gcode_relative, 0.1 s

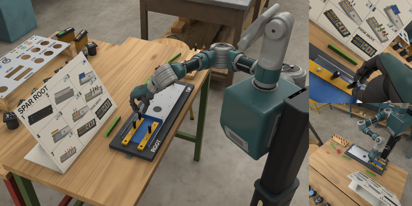R 455 217 97, 1 0 -100, 86 51 1, 13, tips 15 31 125, 24 59 125, 6 61 125, -10 42 57, -22 42 51. Base. Camera -437 768 1013, 63 -44 -64, -58 -82 0

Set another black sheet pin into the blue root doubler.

G91 G1 X-4.4 Y-2.9 Z0.7 A0.0 B0.2 C0.0 S24.7
M100 (ring) 0.0 -0.5 1.7
M100 (little) 0.4 -1.3 2.1
